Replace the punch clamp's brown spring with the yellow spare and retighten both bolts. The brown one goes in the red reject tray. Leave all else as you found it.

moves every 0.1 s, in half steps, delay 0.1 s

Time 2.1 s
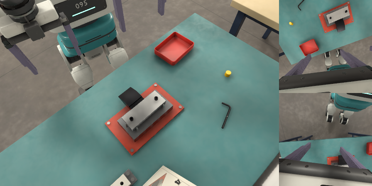C560 R430613344500600500588500547128e360562367 L496606375500600500412500453128e511557447

hold
R500494500 L500494500
R500480500e500482500 L500480500e500482500
R500464500e500464500 L500464500e500464500
R500454500e500456500 L500456500e500456500
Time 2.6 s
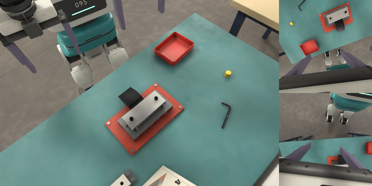C560 R430610344500600500588500547128e360561367 L496603375500600500412500453128e510556447

R500456500e500458500 L500456500e500458500
R500462500e500458500 L500462500e500458500
R500476500e498468498 L500476500e502468502
hold
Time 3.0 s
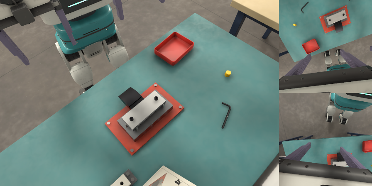C560 R430601344500600500588500547128e360551367 L496594375500600500412500453128e510547447

hold
hold
hold
hold
B503500499
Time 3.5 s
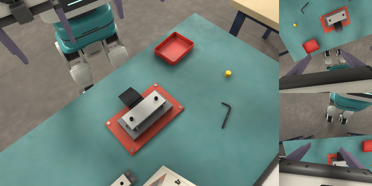C560 R430601344500600500588500547128e360549367 L496594375500600500412500453128e511545447

B514500497
B530500493
B544500490
B552499488
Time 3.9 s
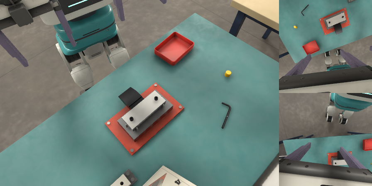C560 R431600339500600499589500546128e362549362 L498593370500600499411500454128e514545441

B554499488
B548499489
B537500491
B521500495
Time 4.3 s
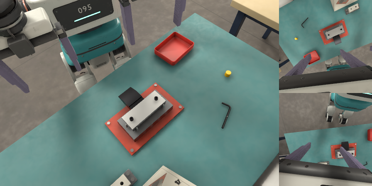C560 R438601317500600500590500543128e369549344 L505594346500600500410500457128e523545417

hold
hold
hold
hold
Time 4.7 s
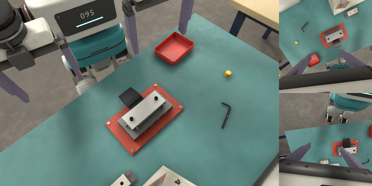C560 R439601313500600500591500542128e371549340 L507594341500600500409500458128e525545411

hold
hold
hold
R512508498500512500493 L508510511500498500494e517506507
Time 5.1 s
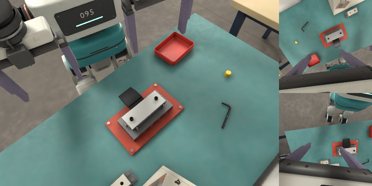C560 R439601313500600500591500542128e371549340 L507594341500600500409500458128e525545412

R526520496500526500476 L518522521500494500478e538514520
R546536496500540500500e534506484 L533538539500490500500e561522534
R562546495500552500462e547510480 L544550555500490500460e572530550
R572554492500556500500e563504487 L551560562500490502500e577540560
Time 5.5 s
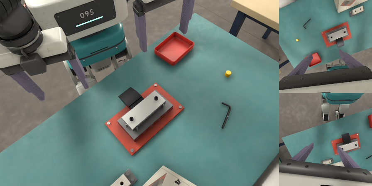C560 R446607312500600500598500521094e375550339 L512600347500600500412500453105e533548416

R574558491500556500481e568504492 L554562568500488502476e575548560
R576558491500556498500e566518482 L554562568500488500500e573558560
R576560491500558498481e568524482 L552562568502488500482e567564559
R576560491500558498500 L552564568502488500500e557566561
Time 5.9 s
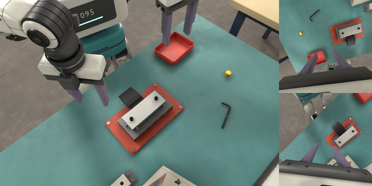C560 R462619310500600500598500478056e390552336 L523614362500600499416499446061e550558429

R576558491498556498484 L554564568502488500484e553576562
R574554493498556498500e569534490 L552560566502488500500e545578561
R568550492500554500497 L549556559502488500494e533570559
R550540493500546498500 L536542543500490500500
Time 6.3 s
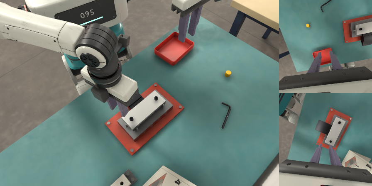C560 R478632309499600500579501439027e406558334 L535627376500600499422499438030e561574443

R532526496500532498500e528518495 L524526530502494500500
R514510498500516498500e509512494 L509510517502496498500
R504504497e502504498 L503504504
Re498500500
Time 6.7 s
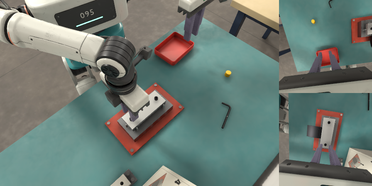C560 R484636308500600501565501424027e414563333 L539632382500600499424500434030e564583451

hold
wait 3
R500506500
R500516500500502500497
R498526500
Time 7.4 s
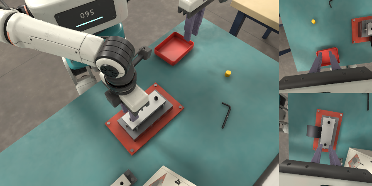C560 R484637308500600500566500425027e414563333 L539632382500600500424500434030e564583450

R498530502
R498530500
R500526500500498500497
R500518500
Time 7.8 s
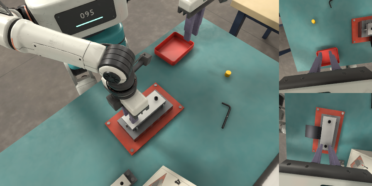C560 R484643308500600500565500424024e413564331 L539632382500600500424500434030e564583450

R502510500500500500495
R505506493
R508502488
R497500480
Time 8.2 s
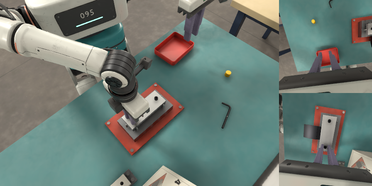C560 R484646307500600500565500424017e414566331 L539632382500600500424500434030e564583450

R484500476e479508481 L500500498
R478500488e467500483
R479500508
R496498523
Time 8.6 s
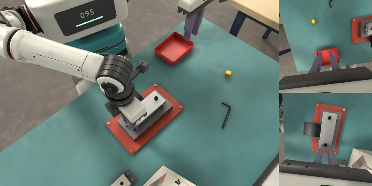C560 R482646305500600501565501424016e411567328 L539632382500600500425500434030e564583450

R517498528 L500500502
R529498538
R535500541
R527500518
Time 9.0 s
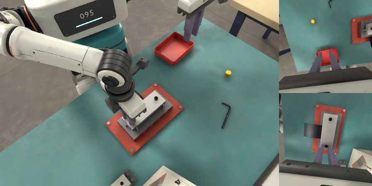C560 R484646308500600499565499424019e412566329 L539632381500600500424500434030e564583450

R519502493
R502500475502500500500
R483500474
R471500464
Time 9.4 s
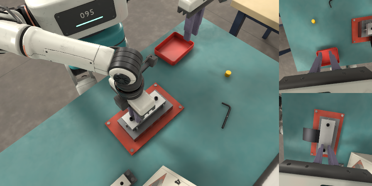C560 R488646310500600501566501425018e416568330 L539632382500600500425500434030e564583450

R467500463
R473500486
R479500508
R498500523
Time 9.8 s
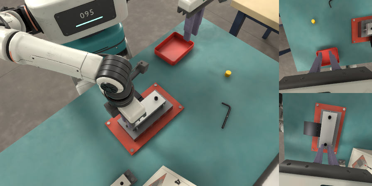C560 R481646305500600501565501424016e410568327 L539632382500600500424500434030e564583450

R517500528
R529500538e527494516
R529500538
R525500516
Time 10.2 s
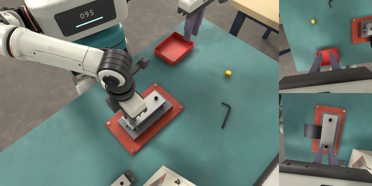C560 R484646309501600499565499424019e412566329 L539632381500600500424500434030e564583450

R519500493
R504500477
R483502474
R471500464
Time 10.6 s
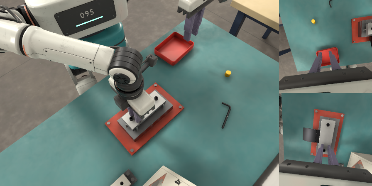C560 R488645310500600501566501424018e416568330 L539632382500600500425500434030e564583450

R469500463
R473500486
R479500508
R498500523
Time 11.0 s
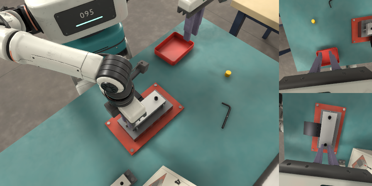C560 R481646305500600501565501424016e411567327 L539632382500600500424500434030e564583450

R515500528
R527500538
R529500536
R525500516
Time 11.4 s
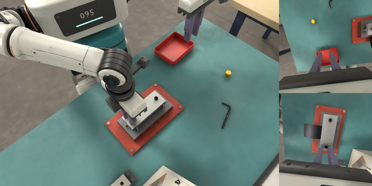C560 R484646309501600498565498424019e411566329 L539632381500600500424500434030e564583450

R519500493
R502500477
R483502474e491500495
R471502464
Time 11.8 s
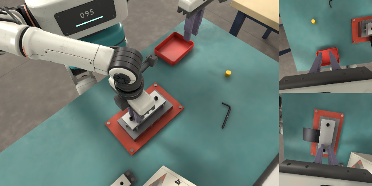C560 R488645310500600501565501424018e416569329 L539632382500600500425500434030e564583450

R469500463
R475500486
R479500508
R496500523
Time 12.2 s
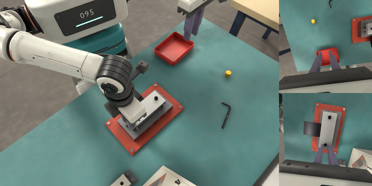C560 R482646305500600501565501424016e411567328 L539632382500600500424500434030e564583450

R515498528
R527498538
R529500536
R525502514
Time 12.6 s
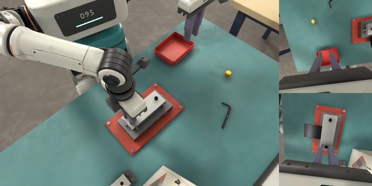C560 R484645309501600499565499424019e412566329 L539632381500600500424500434030e564583450

R519502493
R502500477
R483500474
R471500464
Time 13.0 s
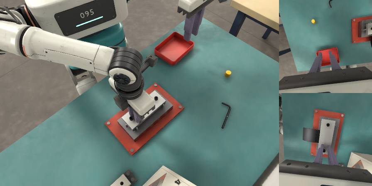C560 R488646310500600501566501424018e416569329 L539632382500600500425500434030e564583450

R474500468
R478500490e476484500
R482500511
R496500525
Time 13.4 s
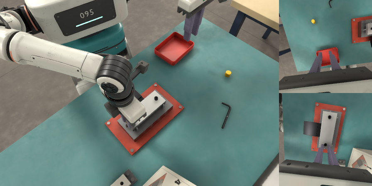C560 R481646305500600501565501424016e411567328 L539632382500600500424500434030e564583450

R514500524500500500504
R520500519
R511500504
R505500495
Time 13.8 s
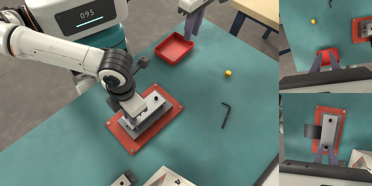C560 R483646308500600499565499424020e412566329 L539632382500600500425500434030e564583450

hold
hold
hold
hold
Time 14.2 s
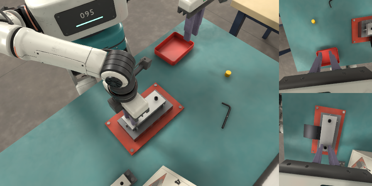C560 R484646308500600500565500424021e413567329 L539632382500600500424500434030e564583450

hold
R500494500
R502488502
R510480510
R522478521
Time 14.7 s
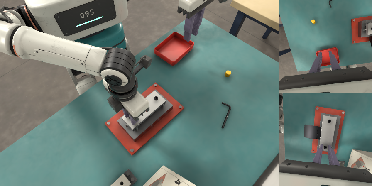C560 R484644308500600500565500424021e413567329 L539632382500600500424500434030e564583450

R545480537
R562488552
R571500561
R567508559e563514538
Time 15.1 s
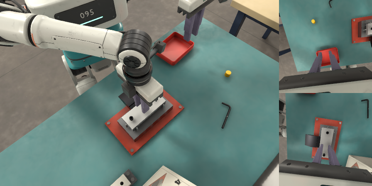C560 R495640317500600500565500424021e420567333 L539632382500600500424500434030e564583450

R553516546
R533522527
R514522512
R505514503e501510492
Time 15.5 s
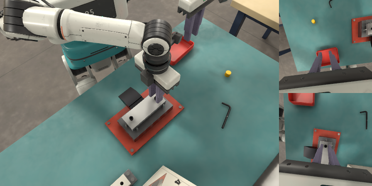C560 R505644326500600500565500424021e431570339 L539632382500600500424500434030e564583450

R500508500e495518481
Re494524475
Re493530473
Re496532474
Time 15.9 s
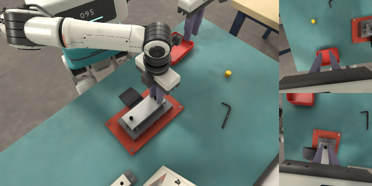C560 R505646326500600500565500424021e431574336 L539632382500600500424500434030e564583450

Re498534476
R504500497500500500495e503532483
R507500491
R504500485
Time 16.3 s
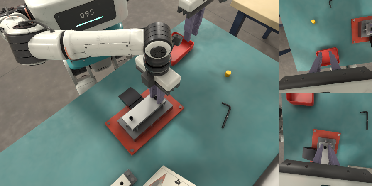C560 R505646325500600500565500424021e430581331 L539632382500600500424500434030e564583450

R488500480
R478500479
R475500494
R486500515
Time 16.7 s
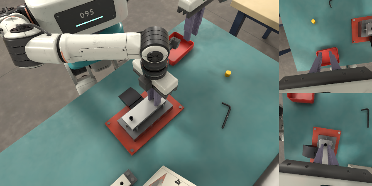C560 R502646323500600501565501424016e429582330 L539632382500600500424500434030e564583450

R507498527
R524500532
R531500539
R529500529
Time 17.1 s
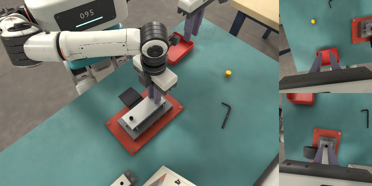C560 R504645326500600499565499424019e428580330 L539632381500600500424500434030e564583450

R526500508
R514502485
R494502475
R477500472
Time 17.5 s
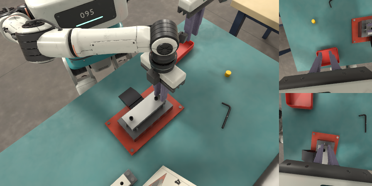C560 R509645327500600501565501424017e434583334 L539632382500600500425500434030e564583450

R467500461
R471500471
R475502494
R486500515
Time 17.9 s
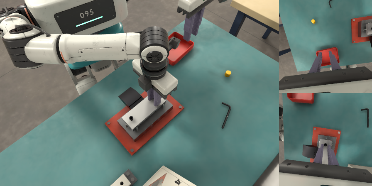C560 R502646323500600501565501424016e428582329 L539632382500600500424500434030e564583450

R507500527
R522498533
R529498540
R527500528
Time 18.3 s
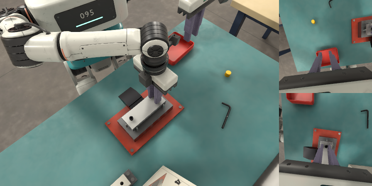C560 R504646326500600499565499424018e428581330 L539632381500600500424500434030e564583450

R525500506
R514500487
R494500475
R479502471
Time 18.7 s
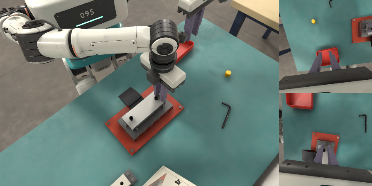C560 R508645327500600501566501424017e434583334 L539632382500600500425500434030e564583450

R469502461
R471502471
R475500494
R486500515
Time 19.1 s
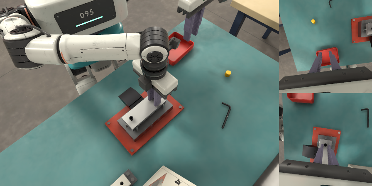C560 R502646323500600501565501424016e428582329 L539632382500600500424500434030e564583450

R506498525
R522498531
R531498539
R527500530
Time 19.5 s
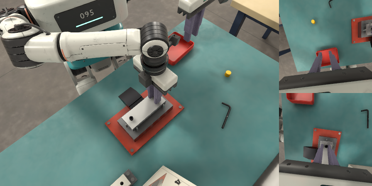C560 R504646326500600499565499424018e428581330 L539632381500600500424500434030e564583450

R525500506
R514502487
R494502475
R479502471
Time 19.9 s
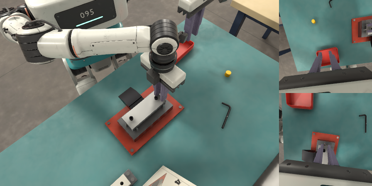C560 R509645328500600501566501425017e434583333 L539632382500600500425500434030e564583450

R469502461
R471500471
R475500494e469480485
R486500515
